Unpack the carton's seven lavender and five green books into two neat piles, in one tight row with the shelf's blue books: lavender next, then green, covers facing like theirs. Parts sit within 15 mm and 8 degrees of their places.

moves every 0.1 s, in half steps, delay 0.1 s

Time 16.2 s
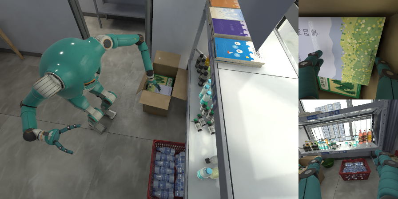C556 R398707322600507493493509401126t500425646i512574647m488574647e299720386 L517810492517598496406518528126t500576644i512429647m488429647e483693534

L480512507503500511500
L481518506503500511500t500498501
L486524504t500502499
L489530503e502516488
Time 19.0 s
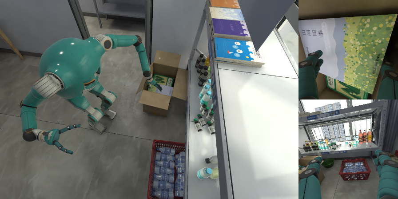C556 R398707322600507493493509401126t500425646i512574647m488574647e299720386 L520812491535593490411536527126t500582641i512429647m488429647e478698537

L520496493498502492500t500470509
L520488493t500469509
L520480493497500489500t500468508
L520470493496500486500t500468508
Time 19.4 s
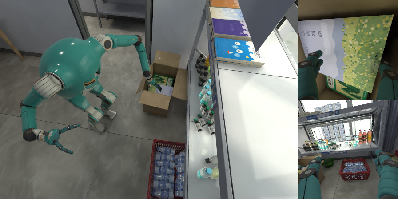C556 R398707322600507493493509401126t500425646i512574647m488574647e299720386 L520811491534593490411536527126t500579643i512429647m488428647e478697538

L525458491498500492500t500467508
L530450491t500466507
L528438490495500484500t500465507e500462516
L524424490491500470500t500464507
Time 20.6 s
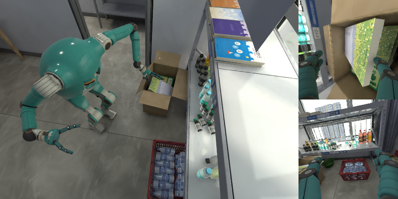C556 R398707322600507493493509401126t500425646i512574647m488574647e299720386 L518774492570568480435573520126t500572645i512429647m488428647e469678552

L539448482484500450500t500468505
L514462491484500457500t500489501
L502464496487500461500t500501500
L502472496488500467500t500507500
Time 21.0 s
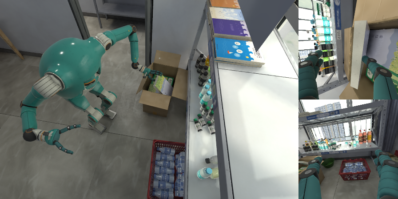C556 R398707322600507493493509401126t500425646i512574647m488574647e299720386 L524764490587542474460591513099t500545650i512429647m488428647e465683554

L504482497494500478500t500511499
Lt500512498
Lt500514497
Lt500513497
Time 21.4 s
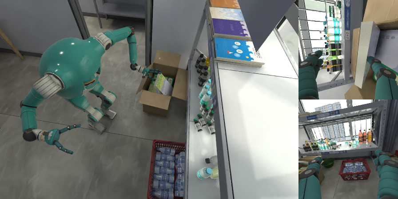C556 R398707322600507493493509401126t500425646i512574647m488574647e299720386 L524760490591530473471595509114t500560649i512429647m488428647e462688555

Lt500510497
Lt500506498
hold
hold
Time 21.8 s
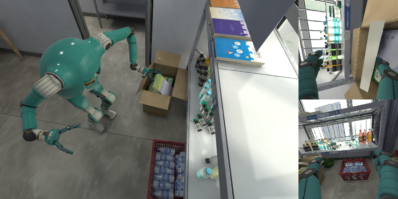C556 R398707322600507493493509401126t500425646i512574647m488574647e299720386 L524761490592530473471595509126t500576644i512429647m488428647e461688555

Lt500496502
L501502498t500495502i500504500m500505500
L503506499500502504500i500511500m500512500
L503512499502502508500i500511500m500512500
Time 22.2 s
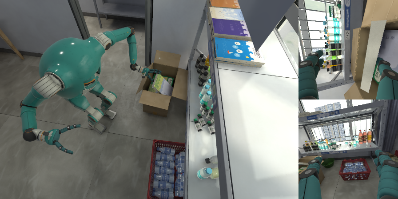C556 R398707322600507493493509401126t500425646i512574647m488574647e299720386 L524761490591531473471595509126t500576644i512432647m488432647e461688555

L503514499504500509500i500510500m500511500
L503516499504500509500i500510500m500511500
L505514498504500509500i500510500m500512500
L505514498504500509500i500510500m500512500
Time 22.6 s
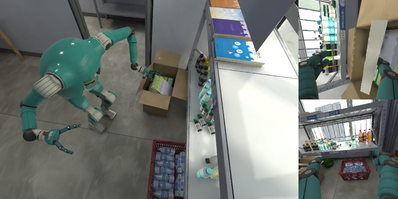C556 R398707322600507493493509401126t500425646i512574647m488574647e299720386 L524764490589538473464593511113t500576644i512446647m488447647e462687555

L504514500503500511500i500510500m500512500
L504514500503500511500i500511500m500512500
L504514500504500509500i500511500m500512500
L504516500504500509500i500511500m500512500
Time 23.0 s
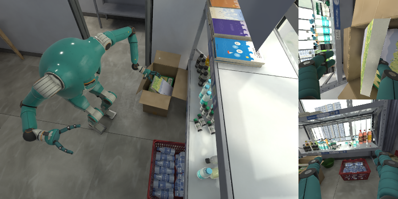C556 R398707322600507493493509401126t500425646i512574647m488574647e299720386 L524768490586545474457589513099t500575644i512458647m488461647e463686554

L505516498503500511500i500512499m500511500
L504514497503500511500i500511499m500505500
L503514499503500511500i500506500m500504500
L503514499503500511500t500488502i500501499m500503499
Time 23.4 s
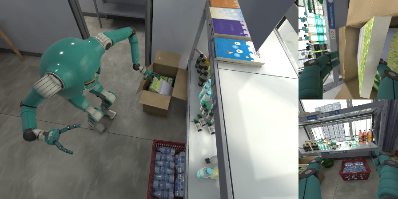C556 R398707322600507493493509401126t500425646i512574647m488574647e299720386 L524772490582552476450585515087t500575644i512471646m488472647e465687554

L504514500504500509500t500475503i500506498m500509497
L507516499504502509500t500465503i500514496m500516495
L514518496t500463500i500519495m500519494
L522520494t500472499e512516486
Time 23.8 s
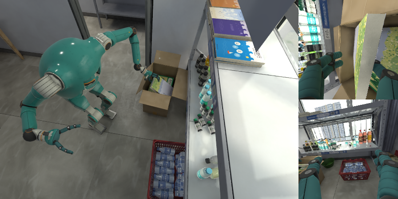C556 R398707322600507493493509401126t500425646i512574647m488574647e299720386 L525776490578558477445582517052t500551647i512480644m488483643e466687553

L530526491t500472493i500518495m500517495e510524485
L531528489t500474491i500519495m500520496
L520518493t500494500i500481506m500479507
L511506497500500500500t500494501i500474506m500473506
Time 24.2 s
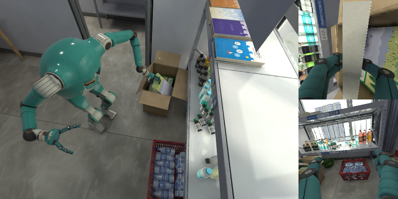C556 R398707322600507493493509401126t500425646i512574647m488574647e299720386 L530781488578558477444581517019t500531644i512494642m488495643e467692550

Lt500494501i500472504m500471503
Lt500495500i500489501m500489500
L506498497t500498500i500505500m500505500
L514508494t500499500i500506500m500505500
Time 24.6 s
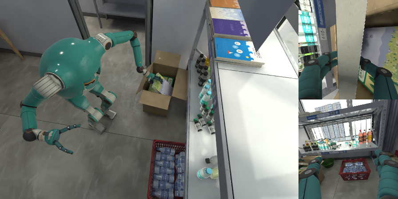C556 R398707322600507493493509401126t500425646i512574647m488574647e299720386 L530782488578558477444581517043t500529646i512469647m488469647e467693550

L521516495t500500499i500506500m500505500
L515512497i500506499m500506499
Li500506500m500506500
L504496497t500499500i500506500m500505500
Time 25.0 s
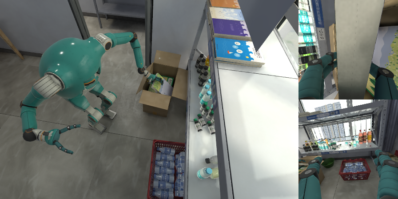C556 R398707322600507493493509401126t500425646i512574647m488574647e299720386 L533785487578558477444581517039t500533646i512478647m488477647e467696548

Lt500499500i500505500m500505500
Lt500499500i500506500m500505500
Lt500499500i500505500m500505500
Lt500499499i500505500m500505500
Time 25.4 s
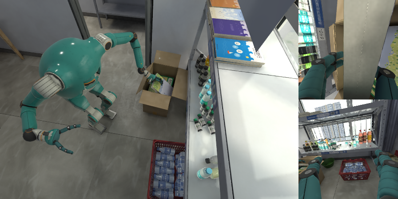C556 R398707322600507493493509401126t500425646i512574647m488574647e299720386 L533785487578558477444581517036t500537646i512485647m488483647e467696548

Li500506500m500505500
Lt500499500i500506500m500505500
L505494498t500499500i500506500m500505500
Lt500499500i500506500m500506500
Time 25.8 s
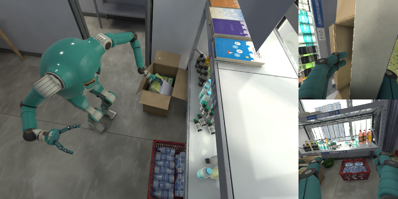C556 R398707322600507493493509401126t500425646i512574647m488574647e299720386 L533785487578559477444581517034t500541646i512490647m488488647e467696548

Lt500499500m500506500
L503496499t500499500i500501500m500503500
Lt500491499i500505497m500504497
Lt500480497i500512494m500511494
Lt500469492i500518489m500517490
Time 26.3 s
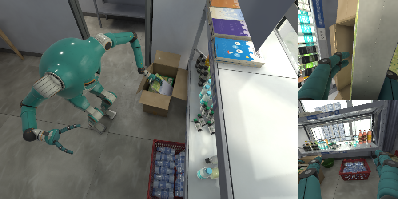C556 R398707322600507493493509401126t500425646i512574647m488574647e299720386 L533784487578558477444581517030t500542646i512495646m488494646e467696548

Lt500470492i500516491m500515492
Lt500471491i500518490m500515493
L501494498
L500490500
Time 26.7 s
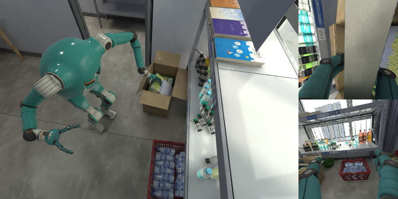C556 R398707322600507493493509401126t500425646i512574647m488574647e299720386 L533784487578558477444581517019t500536645i512500644m488500643e467696548

L492472502t500471491i500518490
L484454505
L482438504500500500500
L485422503500500500500t500472492i500520488m500517489
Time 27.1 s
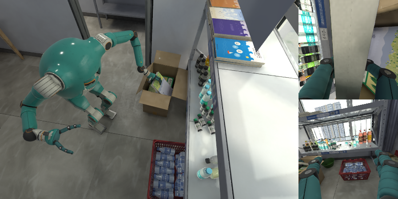C556 R398707322600507493493509401126t500425646i512574647m488574647e299720386 L532779488578559477444581517019t500535645i512499646m488499645e468691550

L489410503501500503500t500473492i500521487m500518488
L493402501501500503500e521390495
L495402493502502501500e521384486
L496408482502506501500
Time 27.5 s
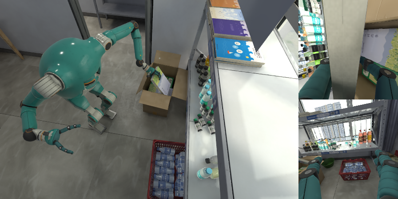C556 R398707322600507493493509401126t500425646i512574647m488574647e299720386 L529759488576561477442579518019t500535645i512499646m488499645e472664550

L495422463500514500500
L495440443498524499500
L494454426499530497500
L494460418500532496500
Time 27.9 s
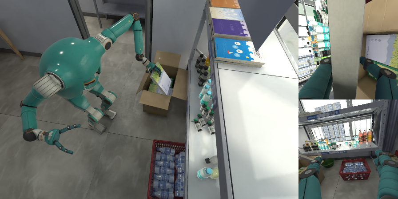C556 R398707322600507493493509401126t500425646i512574647m488574647e299720386 L528745480572562469443578525019t500535645i512499646m488499645e473654548

L495464413497534496500
L496464414497536496500
L496464414497536496500i500522486
L495464413497534496500
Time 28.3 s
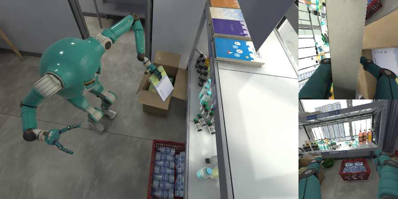C556 R398707322600507493493509401126t500425646i512574647m488574647e299720386 L527737461563560451453580537019t500535645i512499646m488499645e474656547

L495464413499534497500
L495464413499536497500
L496462411496536498500
L497462412496536498500
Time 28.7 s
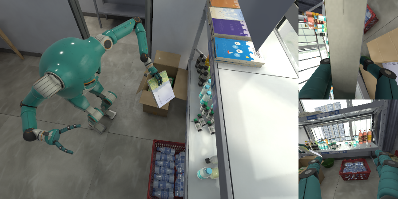C556 R398707322600507493493509401126t500425646i512574647m488574647e299720386 L525730441549559435465581547019t500535645i512499646m488499645e479663544

Re498500499 L496462414496536498500e540506456
L496462414496534498500e541498449
L495462416496534498500e541494445
L494462422495532497500e538490443
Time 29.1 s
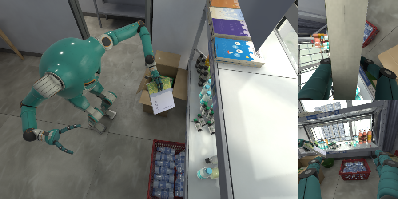C556 R398707322600507493493509401126t500425646i512574647m488574647e299720386 L524723421530557423478582553019t500535645i512499646m488499645e487666535

L497474451496520498500e522490467
L500484484496508498500
hold
hold
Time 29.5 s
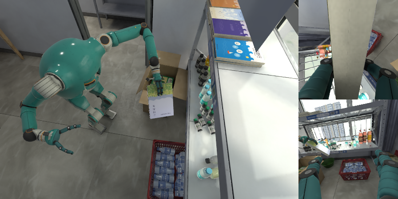C556 R398707322600507493493509401126t500425646i512574647m488574647e299721386 L524718410518555419487583554019t500536645i512500645m488499645e493664527

hold
hold
L498494499
hold
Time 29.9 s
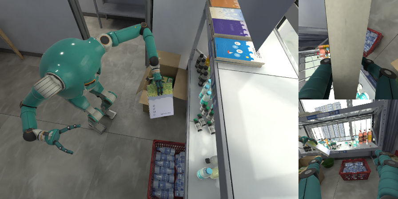C556 R398707322600507493493509401126t500425646i512574647m488574647e299721386 L524718410518555418488584553019t500536645i512500645m488499645e492664527

hold
Lt500473493i500522485m500518488
hold
hold
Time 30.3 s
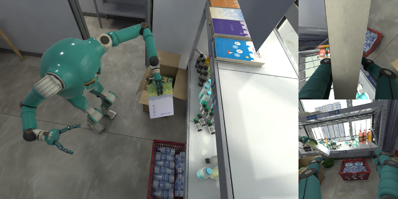C556 R398707322600507493493509401126t500425646i512574647m488574647e299721386 L524718410518555418488584553019t500536645i512500645m488500645e493664527

B500498496
B498493484
B496485467
B495477452
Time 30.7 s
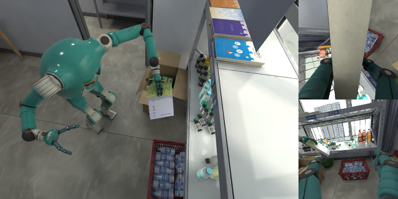C556 R393707320599508490489509401126t500425646i512574647m488574647e294721387 L521718404516555418489584554019t500536645i512500645m488500644e494664518

B494473442
B493472438
B493473442
B494477451
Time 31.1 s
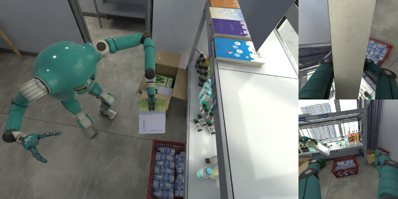C556 R366707310597507475474509404126t500425646i512574647m488574647e280721391 L505718373503555416498584555019t500536645i512500645m488500644e497664494

B496484465
B498493483
hold
hold
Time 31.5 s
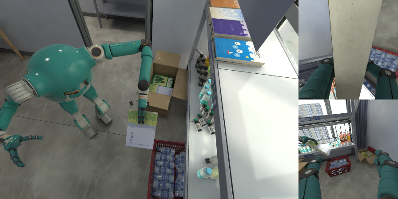C556 R345707306593507464464509407126t500425646i512574647m488574647e269721396 L491718352494555417504584555019t500536645i512500645m488500644e496664474

hold
hold
L497494501
hold
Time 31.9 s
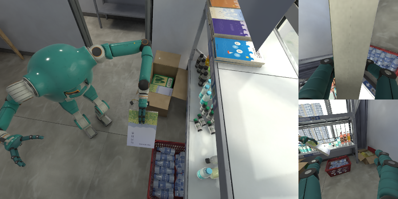C556 R346707306593507465464509407126t500425646i512574647m488574647e269721396 L492718353494555417504584555019t500536645i512500645m488500644e496664474

hold
L509460509491486500500
L518424517483472498500
L522408519480468499500
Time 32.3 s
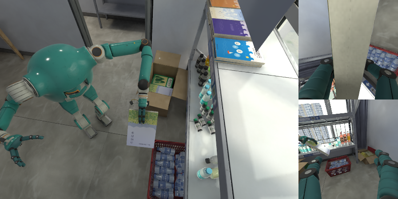C556 R346707306593507465464509407126t500425646i512574647m488574647e269721396 L492715354497553415501585553019t500537645i512501645m488500644e496664476

L523412517480466499500
L523412517480466496500
L521408516480468496500
L521408516480468494500
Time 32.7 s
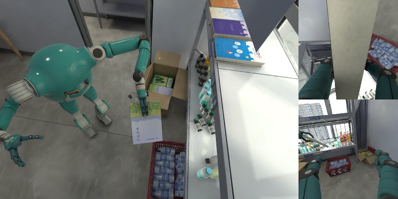C556 R346707306593507465464509407126t500425646i512574647m488574647e269721396 L497697358519542411491591541019t500537645i512501645m488500644e493661484

L521410516480468494500
L521410516481468492500
L521410516482468491500
L519412515482468491500
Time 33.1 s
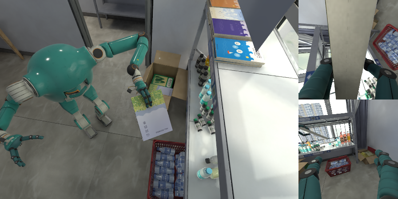C556 R346707306593507465464509407126t500425646i512574647m488574647e269721396 L504675362545529416486596526019t500537645i512501645m488500644e492658485

L519414515483468489500
Re500500500 L519412515484468487500e513500464
L519410515484468487500
L519412515484468487500
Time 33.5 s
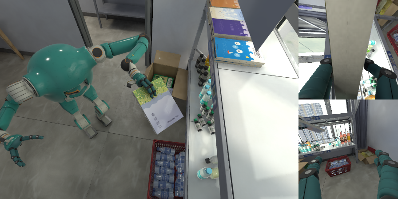C556 R346707306593507465464509407126t500425646i512574647m488574647e269721396 L509656366566517427489599512019t500537645i512501645m488500644e495658477

L522414514485468485500
L522412514488468484500t500471493i500522485
L519412515489468483500e508486439
L519414515489468483500
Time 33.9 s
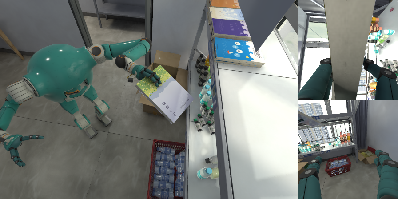C556 R346707306593507465464509407126t500425646i512574647m488574647e269721396 L514638369583504444496600502019t500537645i512501645m488500644e497657464

L520414513489468483500
L522414514492468482500
L520414513492468482500
Re500500500 L517420514493472483500e494470460
